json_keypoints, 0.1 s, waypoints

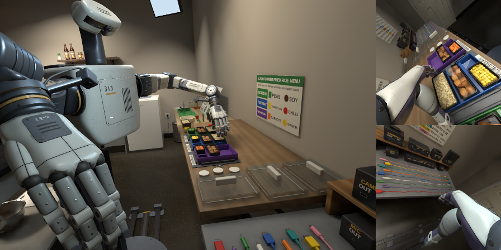R 441 -420 230, 0 0 -100, 98 -18 0, 96, tips 15 -12 123, 21 106 124, 4 106 125, -13 107 122, -28 104 102. L 379 412 73, 1 0 -100, -50 87 0, 96, tips 15 20 119, 23 -111 120, 4 -111 121, -13 -116 116, -28 -114 95. Base. Camera 655 -561 400, -40 88 -27, 92 40 -7
{"right": {"points": [440.4, -420.8, 350.5, 383.8, -410.3, 230.3, 498.0, -430.7, 230.6], "thumb": [15.0, -12.0, 123.1], "index": [21.1, 105.6, 124.2], "middle": [4.0, 106.3, 125.3], "ring": [-12.5, 106.7, 121.6], "little": [-28.1, 104.4, 102.2]}, "left": {"points": [377.4, 412.0, 193.1, 349.6, 462.5, 72.9, 407.7, 362.1, 73.3], "thumb": [15.1, 20.3, 118.9], "index": [22.6, -110.9, 120.1], "middle": [3.6, -111.0, 120.6], "ring": [-12.7, -115.8, 116.3], "little": [-28.0, -113.8, 95.1]}, "base": [0.0, 0.0, 0.000]}

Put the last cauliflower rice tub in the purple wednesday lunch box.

{"right": {"points": [439.9, -420.5, 351.5, 383.3, -410.4, 231.3, 497.5, -430.4, 231.7]}, "left": {"points": [323.1, 460.6, 204.2, 295.2, 510.9, 84.0, 353.3, 410.6, 84.4], "thumb": [15.2, 21.7, 118.3], "index": [21.5, -114.0, 119.6], "middle": [3.6, -115.0, 120.3], "ring": [-12.7, -116.2, 116.6], "little": [-28.0, -113.6, 96.0]}, "base": [0.4, -0.6, 0.000]}
